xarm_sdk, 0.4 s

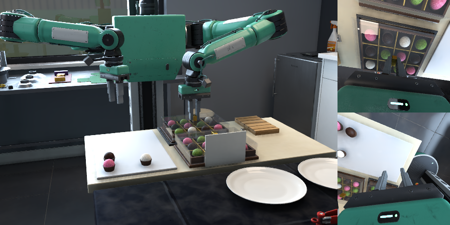R 509 -188 918, 1 0 -100, -84 -53 -1, 39. L 503 101 830, 0 0 -100, 5 -100 0, 14. Base. Camera 1707 -236 1205, -94 19 -28, 20 98 -2
right.set_servo_cartesian([509.0, -188.4, 918.4, -179.5, -0.1, -57.7])
right.set_gripper_position(299)
left.set_servo_cartesian([502.9, 100.6, 830.1, 179.9, -0.1, 2.8])
left.set_gripper_position(104)
base.move(0.0, 0.0, 0.0)

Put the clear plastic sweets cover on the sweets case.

right.set_servo_cartesian([509.0, -188.3, 919.1, -179.5, -0.2, -57.7])
left.set_servo_cartesian([502.1, 101.0, 831.2, 179.9, -0.1, 2.9])
left.set_gripper_position(313)
